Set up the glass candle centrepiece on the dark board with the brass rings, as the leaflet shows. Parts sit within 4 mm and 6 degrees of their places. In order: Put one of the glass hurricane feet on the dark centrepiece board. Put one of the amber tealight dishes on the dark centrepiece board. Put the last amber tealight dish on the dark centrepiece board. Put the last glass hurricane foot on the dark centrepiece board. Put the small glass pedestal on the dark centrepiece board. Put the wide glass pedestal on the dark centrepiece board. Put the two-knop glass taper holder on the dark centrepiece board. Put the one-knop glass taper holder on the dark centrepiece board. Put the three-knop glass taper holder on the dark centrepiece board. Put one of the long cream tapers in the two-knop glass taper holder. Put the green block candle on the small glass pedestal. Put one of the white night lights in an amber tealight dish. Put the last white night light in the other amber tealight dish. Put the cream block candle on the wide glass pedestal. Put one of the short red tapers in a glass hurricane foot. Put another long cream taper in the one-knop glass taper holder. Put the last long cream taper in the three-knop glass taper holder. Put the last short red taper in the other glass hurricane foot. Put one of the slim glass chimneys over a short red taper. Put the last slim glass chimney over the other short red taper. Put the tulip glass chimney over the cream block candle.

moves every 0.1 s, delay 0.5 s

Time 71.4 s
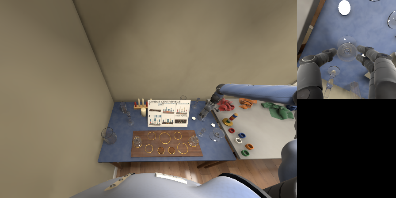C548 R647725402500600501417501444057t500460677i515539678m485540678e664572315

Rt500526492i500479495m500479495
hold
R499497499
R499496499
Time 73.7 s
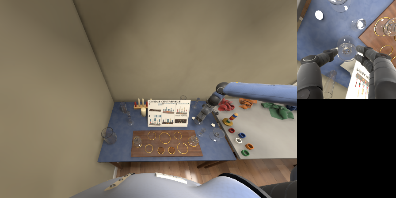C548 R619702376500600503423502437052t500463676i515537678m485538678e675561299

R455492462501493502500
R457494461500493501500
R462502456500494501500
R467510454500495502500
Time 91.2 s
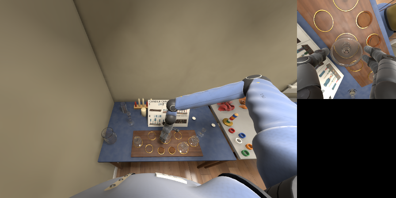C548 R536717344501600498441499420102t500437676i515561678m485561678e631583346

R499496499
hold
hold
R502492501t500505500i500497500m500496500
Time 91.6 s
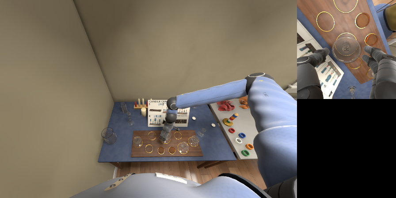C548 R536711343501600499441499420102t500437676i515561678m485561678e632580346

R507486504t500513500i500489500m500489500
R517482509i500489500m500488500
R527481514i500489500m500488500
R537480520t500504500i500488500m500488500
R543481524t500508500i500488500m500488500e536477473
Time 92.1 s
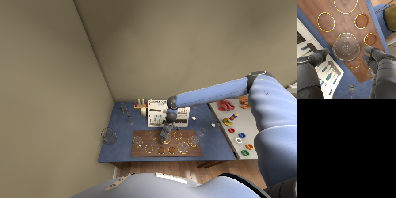C548 R536710343501600499441499420102t500437676i515561678m485561678e632578346

R546483526t500511500i500488500m500489500e535479471
R546485526t500512500i500495500m500495500e532482471
R547486526t500505500i500495500m500497500e531485470
R547486527501500500500t500501500i500498500e527486471
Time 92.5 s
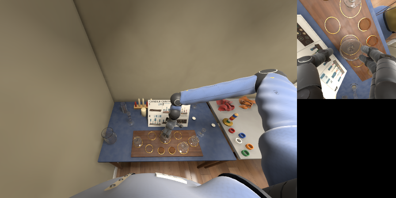C548 R543704347501600499441499420079t500449676i515551678m485549678e639572342

R547487527t500503499i500495499m500496499e525487472
R547487528t500502500i500499500m500499500
R546489529t500503499i500497499m500498499
R546491530t500500501i500501500m500501500
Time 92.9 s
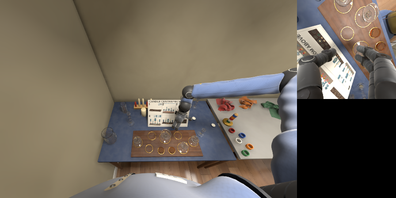C548 R561697358501600498441499419055t500460677i515538679m485537678e653564331

R546492532501500499500
R544493533e508494489
R541495535501500500500e502496498
R538496539e497496504
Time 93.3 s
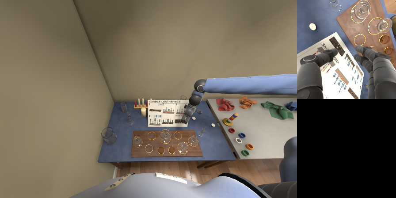C548 R582692370500600499441499419049t500463676i515534678m485534678e663558319

R535497543
R532499545
R530500547502500499500
R528499548
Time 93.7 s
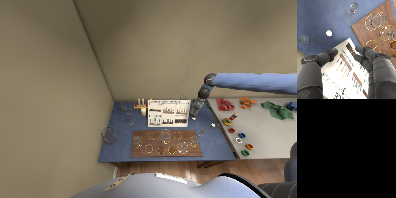C548 R601689383500600499441499419049t500463677i515535678m485535678e667555313

R527500548e478504528
R525502548e473505532
R525503549e469509535
R524506548e465513535
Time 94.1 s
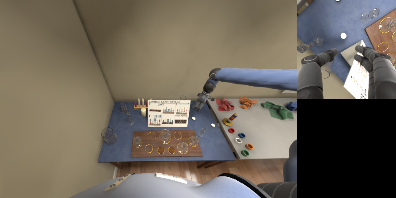C548 R617689401499600499441499419049t500463677i515535678m485535678e665555317

R520508541
R514511531
R508510518
R504509508
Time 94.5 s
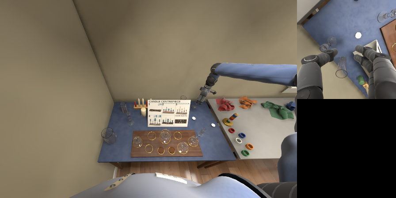C548 R629689422499600500441499419049t500463677i515535678m485535678e656555327

R501505502
hold
hold
hold
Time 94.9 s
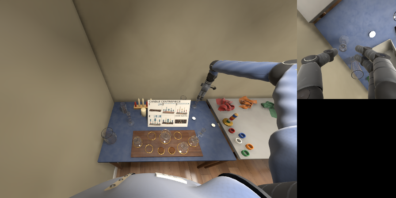C548 R638693439499600500441499419049t500463677i515535678m485535678e644560339

hold
hold
R498508499t500505499i500496500m500496500
R498518499t500506499i500495500
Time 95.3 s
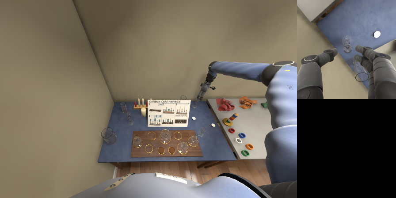C548 R640696442500600500441500419049t500463677i515535678m485535678e641563341

R498525498t500506500i500495500m500495500
R499525499t500505500i500495500m500496500
R499521498t500504500i500495500m500496500
R499512499t500505500i500495500m500496500
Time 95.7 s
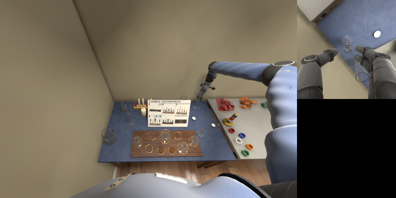C548 R640696442500600500441500419049t500463677i515535678m485535678e641563341

R499504498t500505500i500495500m500496500
R499500498t500505500i500495500m500496500
Rt500505500i500495500m500496500
Rt500501500i500499500m500500501
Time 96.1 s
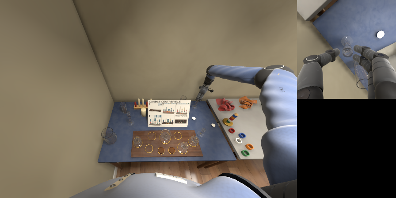C548 R639706442500600500441500419037t500470677i515529678m485530678e638569343

Rt500509497i500494498m500494498
Rt500518492i500486495m500486495
Rt500524489i500481493m500481493
hold
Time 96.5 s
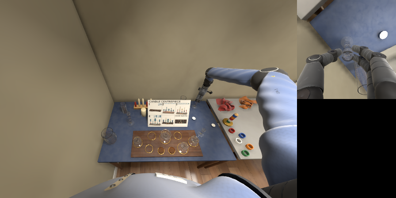C548 R639710442500600500441500419027t500475677i515524678m485526678e637572343

Rt500523490i500481493m500481493
hold
R499497498
hold
hold
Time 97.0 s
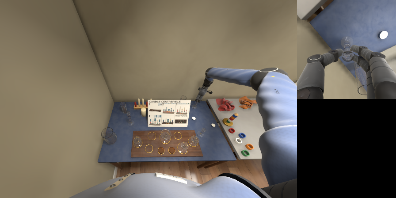C548 R639710442500600500441500419022t500478676i515522678m485524677e637572343

hold
R498493498
R498488497
R496482492
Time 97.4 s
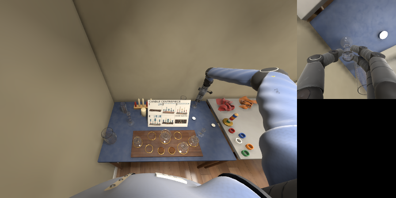C548 R639710442500600500441500419022t500479675i515522678m485524677e637572343

R493478483
R489475469
R485475457e532481475
R483479449
R481482448
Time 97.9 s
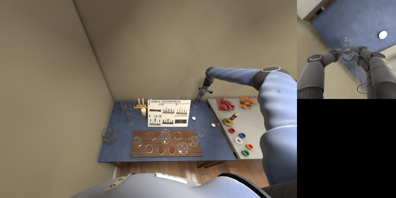C548 R639708441500600501441501419022t500479675i515522678m485524677e638570342

R481484448499500502500
R480486448
R480487447499500502500e524496469
R479487447500500502500e523495468
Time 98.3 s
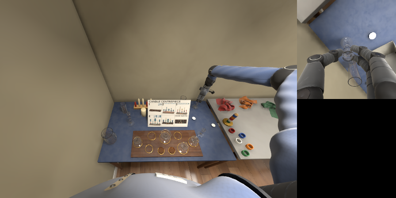C548 R635700430501600501441501419022t500479675i515522678m485524677e650562332

R479487448500500502500e521495468
R478488448500500502500e519497469
R476488449500500503500
R474490450
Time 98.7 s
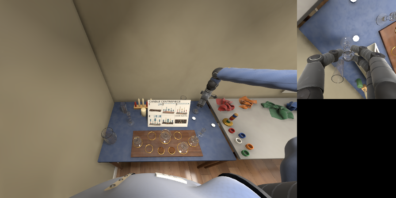C548 R628694409500600501441501419022t500479675i515522678m485524677e664558318

R468492454499500503500
R462496459
R456502464500500502500e501504499
R453506468500499502500e496505508
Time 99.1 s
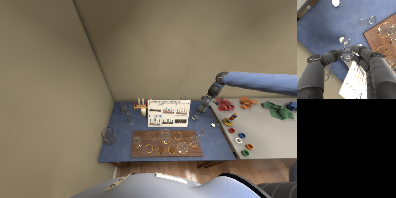C548 R619689388498600503441501419022t500479675i515522678m485524677e673555303

R452508472500500502500e492508514
R451511474500500502500e489510519
R451514476e485513524
R453516477e485515525
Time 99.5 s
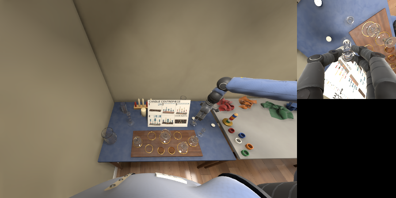C548 R606687370495600503441500419022t500479675i515522678m485524677e678556295

R460516482500500502500e485515521
R469517486
R480515491
R489511495
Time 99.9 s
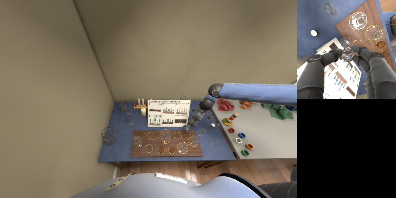C548 R586691358493600504441499419022t500479675i515522678m485524677e675559302

R495506498
R498502498
hold
hold
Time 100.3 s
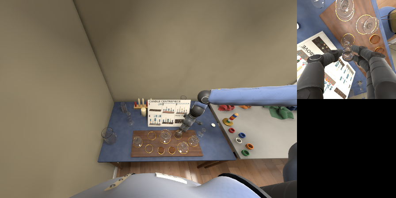C548 R570698350492600504441498419022t500479675i515522678m485524677e668564312

R499498500
hold
hold
hold
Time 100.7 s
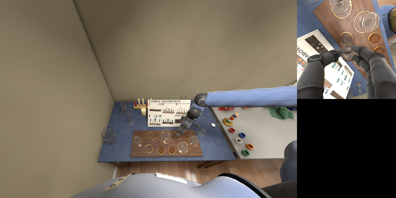C548 R567702349491600504441498419022t500479675i515522678m485524677e666567314

hold
Rt500522491
R499499499
hold
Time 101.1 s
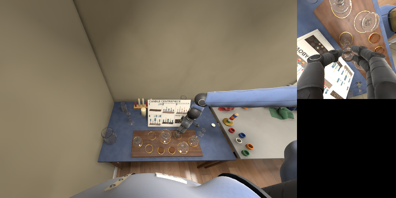C548 R567702349491600504441498419022t500479675i515522678m485524677e666567314

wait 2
R503500499
R507502498500500499500
R507503497
R505503497
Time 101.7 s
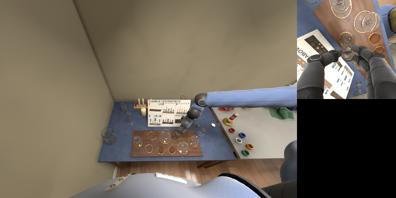C548 R567702349491600504441498419022t500479676i515522678m485524677e666567314

R504502497
R503500497
R499499499499500498500
R496500501497500497500
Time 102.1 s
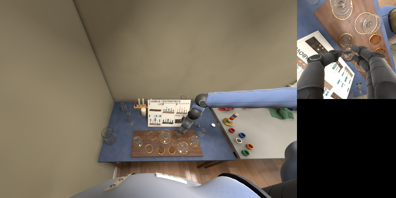C548 R569703349492600504441498419022t500479676i515522678m485524677e667568313

R492501504496500495500
R491500505496500495500
R492499503498500496500
R496499501499500498500
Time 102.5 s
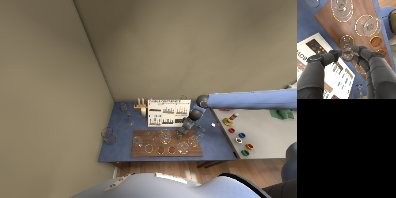C548 R571705348492600504441498419022t500479676i515522678m485524677e668568312

hold
hold
R499500499t500516494i500485495m500485495
Rt500506498i500495498m500495498
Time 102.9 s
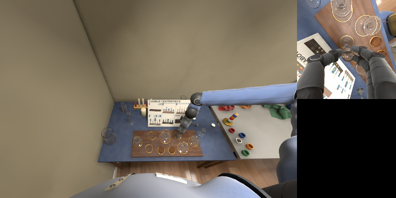C548 R568706350498600499441498419022t500479676i515522678m485524677e661569320

Rt500499500i500501500m500501500
Rt500498500i500502500m500502500
Rt500497500i500503500m500503500
Rt500496500i500504500m500504500
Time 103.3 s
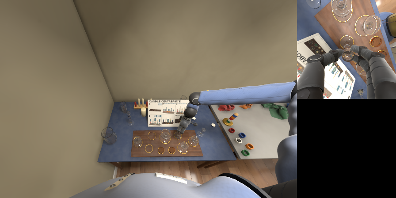C548 R568706350499600498441498419022t500479676i515522678m485524677e660569322

Rt500488500i500512500m500511500
Ri500510500
Rm500504500
Ri500502500
hold
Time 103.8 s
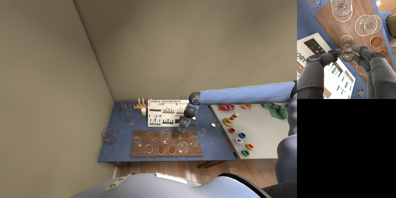C548 R568706350499600498441498419027t500476676i515524678m485527678e660569323

hold
R499497499
R499492499e501494499
R499486499
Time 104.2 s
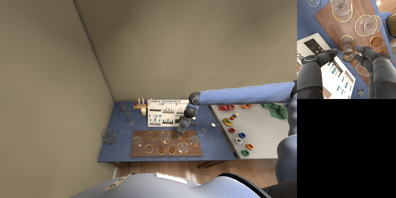C548 R568706350499600498441498419049t500464676i515535678m485536678e660569323

R499477499
R503472498
R516472500
R530477501
R541485502e527486464
R547491502e526490461
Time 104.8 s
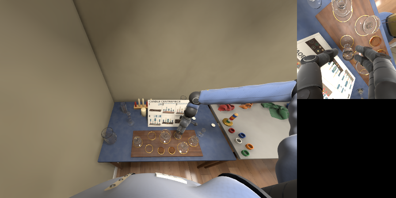C548 R568704350499600498441498419049t500464676i515535678m485535678e660567322

R549497502501500499500e525493460
R548500502
R541502502
R535505502501500499500
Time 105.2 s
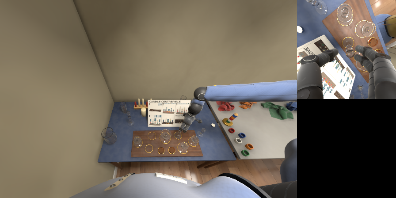C548 R575694351499600499441498419049t500464676i515535678m485535678e666562315

R534509503
R538514503
R541519503e509503479
R541522503501500499500e507503483
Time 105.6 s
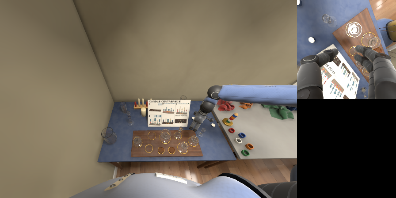C548 R595692352499600499441499419049t500464676i515535678m485535678e676558299

R533522503e504503490
R523521502e502505495
R512516500e500506499
R505511500
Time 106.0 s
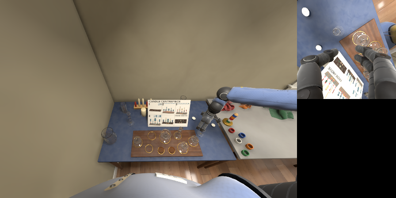C548 R611696353499600499441499419049t500464676i515535678m485535678e681559289

R500505499
R499501499
hold
R499499499
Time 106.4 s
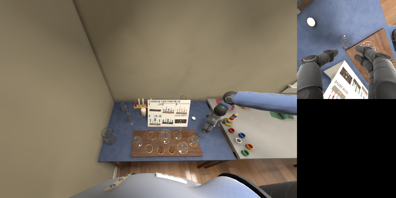C548 R625706355500600500441500419049t500464676i515535678m485535678e682560285

hold
hold
R499507499t500503500i500496500m500496500
R498516499i500495500
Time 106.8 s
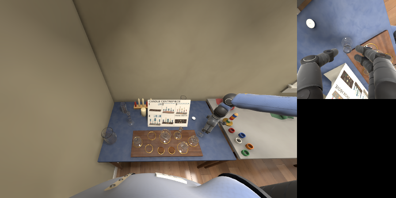C548 R627709355500600500441500419049t500464676i515535678m485535678e682561285

R498523499t500504500m500496500
R498524500t500503500i500495500m500496500
R499520499t500503500i500496500m500496500
R499512499t500503500i500496500m500496500
R500505498t500503500i500496500m500496500
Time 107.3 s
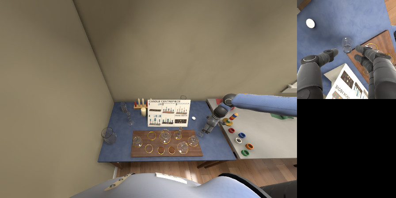C548 R627711355500600500441500419047t500464676i515534678m485534678e682562285

Rt500503500i500496500m500496500
Rt500503501i500496500m500496500
Rt500503501i500496500m500500501
Rt500504500i500496500m500501500
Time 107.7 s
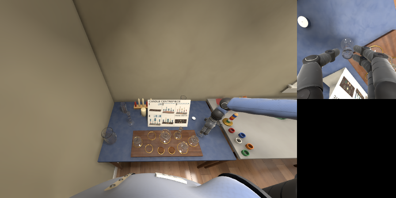C548 R626721355500600500441500419037t500469676i515528678m485529678e680566289

Rt500505500i500496500
Rt500505500i500501500
Rt500506498i500495498m500494498
R499498499t500512495i500489496m500489497
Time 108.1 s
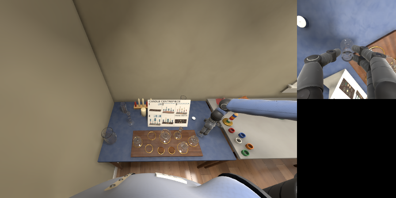C548 R626723355500600500441500419029t500473676i515524678m485525678e680567290

R498494499t500512495i500487496m500488497
R498487499t500514494i500486495m500487496
R497477499t500515494e503491495
R493468498t500516493i500486495m500487496e504488493
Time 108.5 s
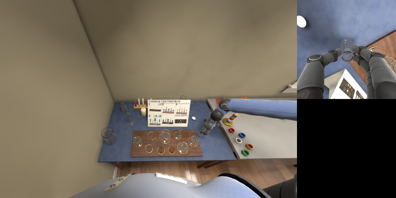C548 R627723355500600500441500419025t500477677i515523678m485526678e680567290

R484459495t500517493i500485495m500486496e504488492
R474454492t500519492i500483494m500484495e503486495
R465455490t500521491i500482493m500482494
R459460487t500523490i500481493m500481493
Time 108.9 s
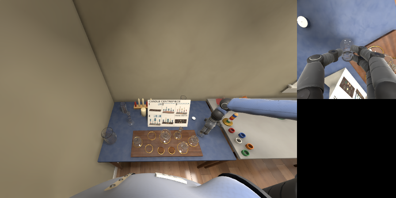C548 R626720355500600500441500419022t500478676i515520678m485524678e680566289

R455468483499500501500
R452474480500500501500
R451482476500500501500e493499516
R449488474e491500522
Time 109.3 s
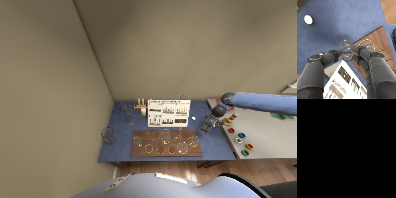C548 R619703353500600501441501419021t500478676i515520677m485523678e682561285

R449494473500500502500e488502524
R449498472
R450502471500500502500
R450504472500500502500
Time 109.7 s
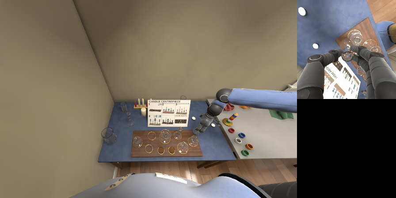C548 R600691346500600502441501419021t500478676i515520678m485523678e681558288

R450507472500500502500e476515535
R449508473500500502500e473517538
R449509475500500502500e468520539
R448510477501500502500e464523540
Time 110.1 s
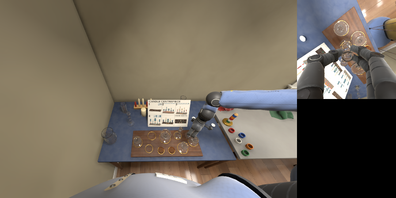C548 R579689335498600502441501419021t500478676i515520678m485523678e675559300

R447510480501500502500e458524541
R447511483e453524542
R446511487500500502500e450522539
R445511491e447523536
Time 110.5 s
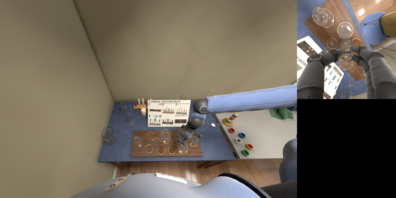C548 R559693324496600503441500419021t500478676i515520678m485523678e664565317

R445512496e445523533
R444512502501499501500e446521529
R445514506e448519524
R448515508501500501500e453516519
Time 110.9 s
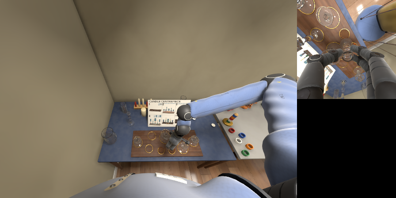C548 R537698317494600504441499419021t500478676i515520678m485523678e644576338

R457516509e464515512
R467516508500500501500e475515505
R479514505e488512501
R489511502
